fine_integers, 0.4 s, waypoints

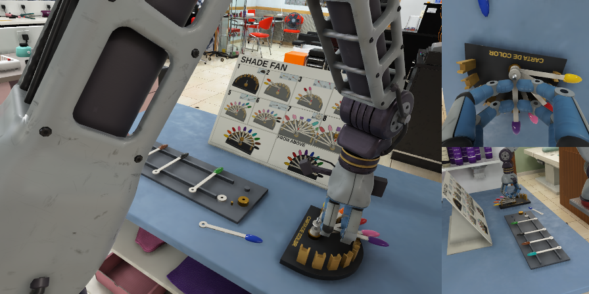R 747 -199 43, 0 0 -100, 98 18 0, 3, tips 18 -10 130, 18 10 131, -18 10 131, -18 -10 131. Base. Camera 267 -215 437, 76 45 -48, 54 -84 6
74746,-19916,4293,20092,24114,-29,337,1844,-979,13019,1842,958,13058,-1842,966,13052,-1842,-1010,13068,0,0,0

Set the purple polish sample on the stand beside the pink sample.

74731,-19909,3444,20092,24115,-30,54,1844,318,12121,1842,-1144,11556,-1842,-1135,11553,-1842,1190,11471,0,0,0
